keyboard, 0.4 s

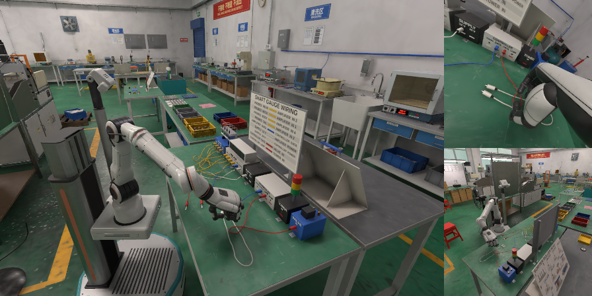R 22 673 738, 5 99 12, 98 -7 20, 10, tips 24 44 154, 25 89 156, 9 62 105, -14 57 94, -30 55 84. Base. Camera 1554, 0 42 91, 100 0 0

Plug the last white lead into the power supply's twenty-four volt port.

> a6 f38 w24 e1 x1
